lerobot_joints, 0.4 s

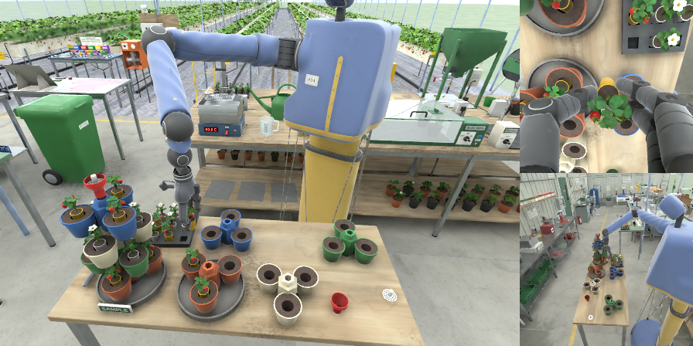R joints 101 32 -120 96 -65 6 -54, 799 -196 213, 0 -1 -100, -88 -47 0, 24, tips 0 -24 177, 15 22 178, -15 23 179. Torso joints 932. Base. Camera 1279 432 895, -70 -47 -54, -56 83 1
{"j1.pos": 100.8, "j2.pos": 31.7, "j3.pos": -120.3, "j4.pos": 96.2, "j5.pos": -65.2, "j6.pos": 5.9, "j7.pos": -54.5, "grip.pos": 16, "thumb_x.pos": 0.0, "thumb_y.pos": -23.7, "thumb_z.pos": 176.5, "index_x.pos": 15.2, "index_y.pos": 22.5, "index_z.pos": 178.3, "middle_x.pos": -15.2, "middle_y.pos": 22.5, "middle_z.pos": 178.5, "t1.pos": 931.9, "forward.pos": 0.0, "left.pos": 0.0, "turn_left.pos": 0.0}

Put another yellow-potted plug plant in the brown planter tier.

{"j1.pos": 98.6, "j2.pos": 22.9, "j3.pos": -118.7, "j4.pos": 92.4, "j5.pos": -64.6, "j6.pos": 6.5, "j7.pos": -58.7, "grip.pos": 6, "thumb_x.pos": 0.0, "thumb_y.pos": -17.4, "thumb_z.pos": 174.7, "index_x.pos": 15.2, "index_y.pos": 17.6, "index_z.pos": 177.1, "middle_x.pos": -15.2, "middle_y.pos": 17.7, "middle_z.pos": 176.7, "t1.pos": 931.5, "forward.pos": 0.0, "left.pos": 0.0, "turn_left.pos": 0.0}
